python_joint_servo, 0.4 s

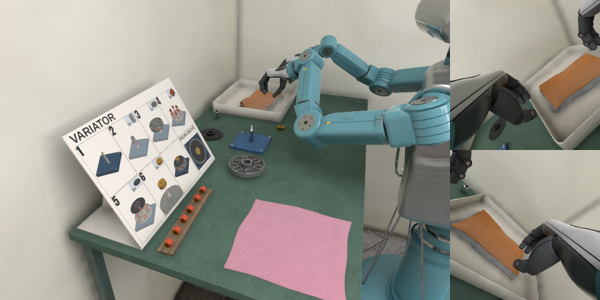R joints 78 24 -38 85 30 -74 22, 739 -184 126, 31 -2 -95, 93 20 30, 25, tips 15 27 124, 21 66 125, 4 66 125. L joints 79 1 -47 84 5 -92 58, 694 10 125, 31 -8 -95, -94 -19 -30, 24, tips 15 -27 124, 21 -67 125, 4 -66 125. Torso joints 159. Base. Camera 35 1040 565, 57 -65 -50, -75 -66 0
right.servo_j([1.367, 0.424, -0.670, 1.484, 0.516, -1.290, 0.377])
right.gripper.move(0.025)
right.move_thumb(0.015, 0.027, 0.124)
right.move_index(0.021, 0.066, 0.125)
right.move_middle(0.004, 0.066, 0.125)
left.servo_j([1.382, 0.011, -0.826, 1.470, 0.085, -1.600, 1.016])
left.gripper.move(0.024)
left.move_thumb(0.015, -0.027, 0.124)
left.move_index(0.021, -0.067, 0.125)
left.move_middle(0.004, -0.066, 0.125)
torso.move(0.159)
base.move(0.000, 0.000, 0.000)

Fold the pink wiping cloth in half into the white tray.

right.servo_j([1.367, 0.424, -0.671, 1.487, 0.514, -1.293, 0.379])
right.move_thumb(0.015, 0.026, 0.124)
left.servo_j([1.381, 0.013, -0.824, 1.475, 0.086, -1.601, 1.016])
left.move_thumb(0.015, -0.028, 0.124)
base.move(-0.067, 0.063, 0.064)
